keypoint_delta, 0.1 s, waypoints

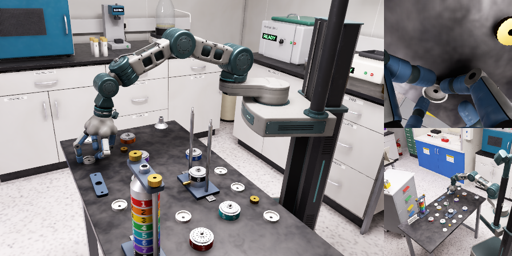R -311 564 961, -16 98 -9, 50 0 -87, 47, tips 0 -33 128, -3 0 148, 0 33 127, -58 0 159. Base. Camera 573, 2 42 91, 100 -4 0

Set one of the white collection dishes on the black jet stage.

R504482499502500502502500502t500500500i496500498m500500500r505500500
